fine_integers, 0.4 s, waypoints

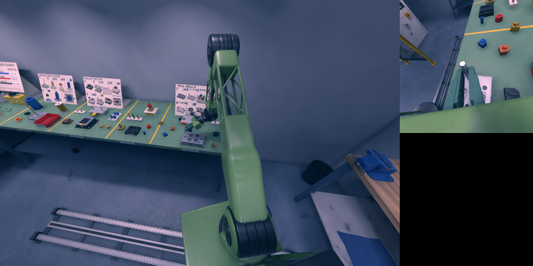R 779 115 116, 4 85 -53, 100 -7 -4, 11. Base. Camera 18 176 858, 67 -16 -72, -23 -97 0
77865,11508,11648,-16763,-15340,-8881,1080,0,0,0

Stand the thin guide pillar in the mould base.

77536,12205,10110,-16808,-15145,-9686,0,10,0,0
